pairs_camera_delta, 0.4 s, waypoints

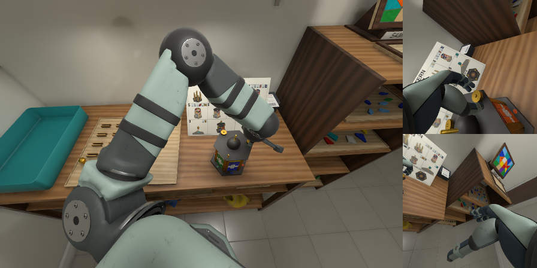R 403 93 258, 1 60 80, 55 -67 50, 81, tips 13 -10 103, 18 89 104, 3 90 105, -11 90 102. L 204 25 618, -1 59 80, -40 74 -55, 34, tips 12 -16 104, 20 -62 105, 6 -63 105, -8 -34 55. Base. Head 33 53. Camera 684, 0 -61 -80

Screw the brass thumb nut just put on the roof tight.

R: position x=-1 y=-1 z=+0 rotation rx=-0.4 ry=-0.2 rz=+0.1 | L: position x=+0 y=+2 z=+3 rotation rx=+0.0 ry=-5.7 rz=-7.4 thumb thumb_x=+0 thumb_y=-1 thumb_z=+0 index index_x=+0 index_y=+0 index_z=+0 middle middle_x=+0 middle_y=+0 middle_z=+0 ring ring_x=+0 ring_y=+0 ring_z=+0 | base forward=-1 left=+0 turn_left=+0.0
